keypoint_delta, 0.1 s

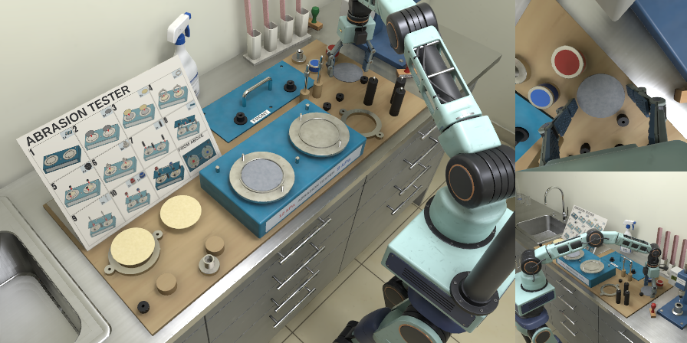R 304 977 1261, 0 100 -1, 97 0 24, 108. Base. Camera 1002, 1 76 65, 100 -1 0

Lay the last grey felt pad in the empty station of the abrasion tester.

R500501500503500501494501499 B500500500
